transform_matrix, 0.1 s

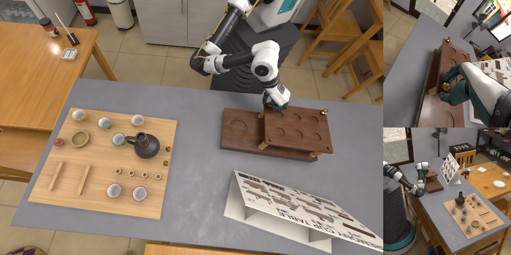R 420 -261 162, 0 0 -100, 78 63 0, 33, tips 15 23 125, 24 71 125, 6 70 125, -10 40 63, -21 39 57. Base. Camera 628 -741 791, -36 19 -91, 42 91 3
matrix: -0.632 0.775 0.003 0.420 0.775 0.632 0.001 -0.261 -0.001 0.002 -1.000 0.162; gripper: 0.033; thumb: 0.015 0.023 0.125; index: 0.024 0.071 0.125; middle: 0.006 0.070 0.125; ring: -0.010 0.040 0.063; little: -0.021 0.039 0.057
base: 0.000 0.000 0.000

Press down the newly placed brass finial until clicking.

matrix: -0.632 0.775 0.003 0.421 0.775 0.632 0.001 -0.262 -0.001 0.003 -1.000 0.171; gripper: 0.032; index: 0.024 0.071 0.126; ring: -0.010 0.040 0.066; little: -0.021 0.039 0.060
